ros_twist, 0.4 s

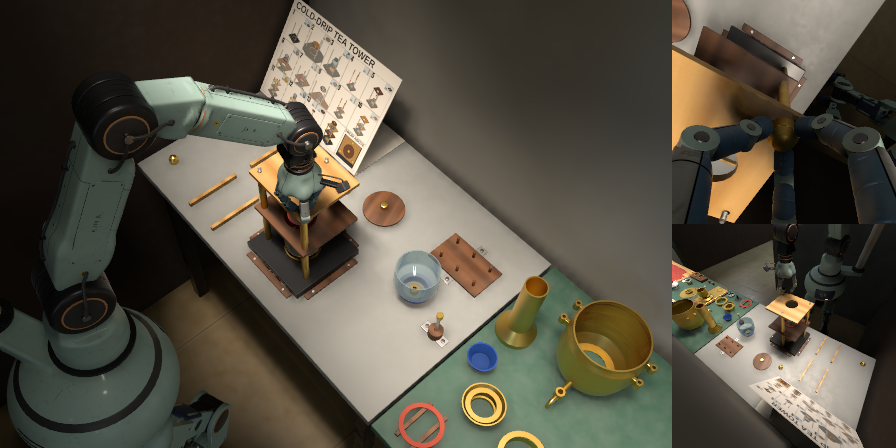R 375 -249 1032, 0 0 -100, -92 40 0, 21, tips 0 -19 146, 15 9 146, -16 9 146. Base. Camera -377 -677 2256, 51 24 -83, 43 -90 1

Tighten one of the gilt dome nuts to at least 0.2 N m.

twist: {linear: {x: -0.001, y: 0.001, z: 0.000}, angular: {x: 0.00, y: 0.01, z: 1.35}}
gripper: {position: 0.030}
thumb: {thumb_x: 0.000, thumb_y: -0.022, thumb_z: 0.005}
index: {index_x: 0.022, index_y: 0.014, index_z: 0.006}
middle: {middle_x: -0.020, middle_y: 0.014, middle_z: 0.006}
cmd_vel: {linear: {x: 0.000, y: 0.000}, angular: {z: 0.000}}
